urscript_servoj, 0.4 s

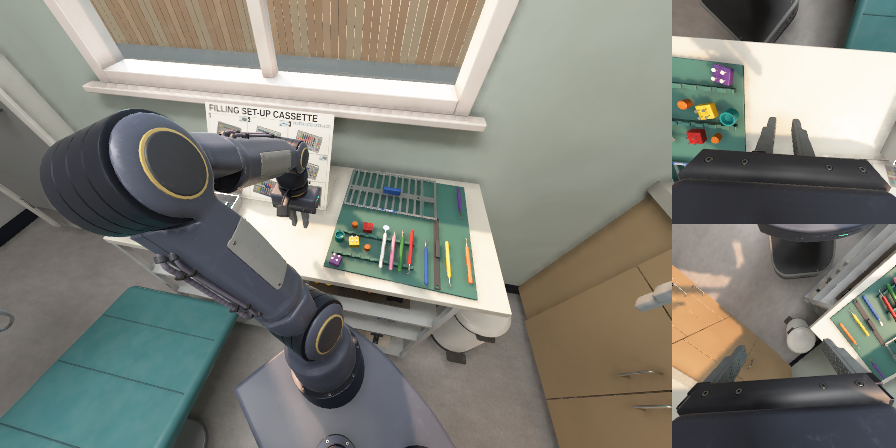R joints -16 13 10 77 -20 100 25, 413 -167 309, 0 0 -100, 0 100 0, 110. L joints 16 -14 -30 120 -24 59 3, 202 452 96, 0 1 -100, -63 78 0, 22. Torso joints 414. Base. Head 52 52. Camera 18 60 621, 39 49 -78, 78 -62 0
servoj([-0.2787, 0.2236, 0.1829, 1.3372, -0.3577, 1.7369, 0.4285]) # right
rq_move(0) # right
servoj([0.2715, -0.2370, -0.5298, 2.0968, -0.4274, 1.0233, 0.0569]) # left
rq_move(205) # left
set_torso([0.414])
set_base([0.000, 0.000, 0.0000])
set_head([0.8993, 0.9011])

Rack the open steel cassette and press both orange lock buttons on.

servoj([0.1488, -0.1261, -0.2492, 2.1409, -0.4128, 1.0181, 0.4825]) # left
